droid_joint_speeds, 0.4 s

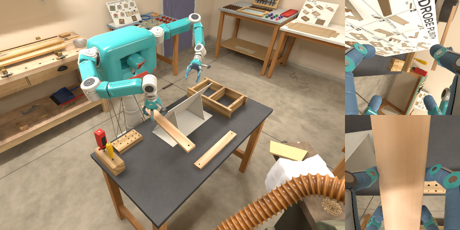R joints 77 44 -56 75 -89 98 6, 539 -199 273, -7 14 -99, -78 -63 -4, 67, tips 0 -41 122, 38 0 122, 0 39 123, -40 0 123. L joints 69 93 -85 123 -29 20 -15, 429 239 279, 37 -78 -51, 87 10 48, 92, tips 0 53 123, 52 0 123, 0 -52 123, -52 0 123. Torso joints 496. Base. Camera 1235 -770 1033, -53 54 -65, 71 71 1

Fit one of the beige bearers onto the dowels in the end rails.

[-0.01, -0.07, 0.41, -0.05, 0.61, 0.02, -0.12, 0.59, 0.000, 0.000, 0.000, 0.000, 0.000, 0.000, 0.000, 0.000, 0.000, 0.000, 0.000, 0.000, -0.97, -0.78, 1.29, -0.24, 0.73, -0.18, -1.26, 0.27, 0.000, 0.000, 0.000, 0.000, 0.000, 0.000, 0.000, 0.000, 0.000, 0.000, 0.000, 0.000, 0.000, 0.000, 0.000, 0.000]
